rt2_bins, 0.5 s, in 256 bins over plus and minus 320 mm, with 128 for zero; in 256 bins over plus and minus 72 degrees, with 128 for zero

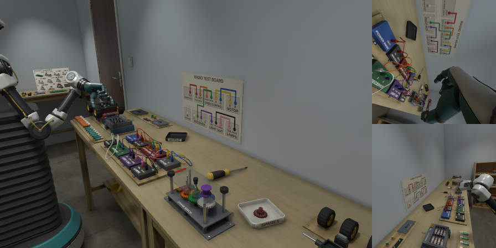R 423 -453 258, -11 -82 -56, 98 -18 7, 49, tips 15 3 125, 15 91 126, 7 43 74, -10 40 66, -22 39 59. Base. Camera 83 -1684 533, 53 79 -31, 82 -57 -3

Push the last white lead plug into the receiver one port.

0 128 128 128 128 128 128 123 128 128 128 128 128 128 128 128 128 128 128 128 128 128 128 128 128 128
